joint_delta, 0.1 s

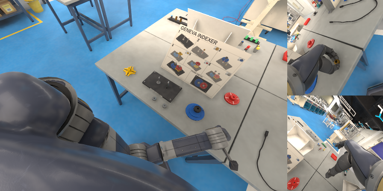R joints 37 94 -27 70 42 -92 5, 632 -338 546, 36 -8 -93, 93 2 36, 96, tips 15 -12 123, 23 106 124, 6 106 125, -10 40 66, -21 39 60. L joints -84 33 35 67 -23 -59 9, 340 -265 14, 0 0 -100, -71 71 0, 13, tips 15 -34 124, 24 -62 125, 6 -61 125, -10 -40 63, -21 -39 57. Torso joints 596. Camera 94 26 661, 45 22 -87, 43 -90 0

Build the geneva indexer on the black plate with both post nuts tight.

Rt500500500i499500500m499500500r500500500l500500501 L498501498511501489498488t502481493i499509497m500509496r500500498l501500497
